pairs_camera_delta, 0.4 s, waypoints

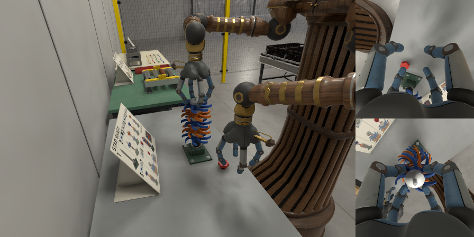R 83 -88 898, 5 88 48, 97 -16 19, 69, tips 0 -44 179, 45 0 179, 0 45 178, -44 0 178. L 239 168 769, 5 88 48, -11 48 -87, 80, tips 0 47 180, 53 0 183, 0 -52 183, -52 0 183. Base. Camera 669, -6 -88 -48

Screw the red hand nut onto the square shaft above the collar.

R: position x=-4 y=-35 z=-14 rotation rx=-0.6 ry=+0.5 rz=+1.2 grip=+1 thumb thumb_x=+0 thumb_y=+0 thumb_z=+0 index index_x=+1 index_y=+0 index_z=+0 middle middle_x=+0 middle_y=+0 middle_z=+0 ring ring_x=+0 ring_y=+0 ring_z=+0 | L: position x=-6 y=-5 z=+30 rotation rx=-0.8 ry=-15.5 rz=-8.6 grip=-9 thumb thumb_x=+0 thumb_y=-2 thumb_z=-1 index index_x=-9 index_y=+0 index_z=-4 middle middle_x=+0 middle_y=+7 middle_z=-4 ring ring_x=+7 ring_y=+0 ring_z=-4 | base forward=+0 left=+0 turn_left=+0.0
